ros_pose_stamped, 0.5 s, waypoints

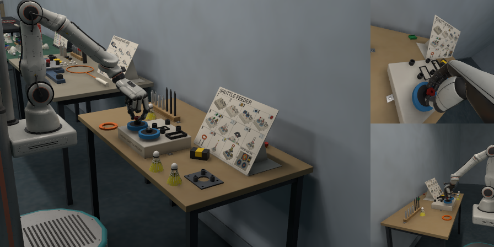R 474 -150 128, -1 0 -100, 58 -81 0, 20, tips 21 45 176, 34 86 178, 9 87 178, -14 57 87, -30 57 79. Base. Camera -449 -2086 875, 49 80 -35, 85 -53 0
pose: {position: {x: 0.4738, y: -0.1497, z: 0.1276}, orientation: {x: -0.952, y: -0.307, z: 0.003, w: 0.001}}
gripper: {position: 0.0199}
thumb: {thumb_x: 0.0213, thumb_y: 0.0451, thumb_z: 0.1763}
index: {index_x: 0.0336, index_y: 0.0858, index_z: 0.1776}
middle: {middle_x: 0.0086, middle_y: 0.0868, middle_z: 0.1780}
ring: {ring_x: -0.0138, ring_y: 0.0570, ring_z: 0.0875}
little: {little_x: -0.0298, little_y: 0.0568, little_z: 0.0786}
base: {forward: 0.0000, left: 0.0000, turn_left: 0.000}

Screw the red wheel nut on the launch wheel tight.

pose: {position: {x: 0.4754, y: -0.1502, z: 0.1272}, orientation: {x: -0.997, y: 0.076, z: 0.001, w: 0.003}}
gripper: {position: 0.0043}
thumb: {thumb_x: 0.0244, thumb_y: 0.0732, thumb_z: 0.1663}
index: {index_x: 0.0313, index_y: 0.0729, index_z: 0.1728}
middle: {middle_x: 0.0080, middle_y: 0.0718, middle_z: 0.1710}
ring: {ring_x: -0.0146, ring_y: 0.0585, ring_z: 0.0812}
little: {little_x: -0.0302, little_y: 0.0588, little_z: 0.0726}
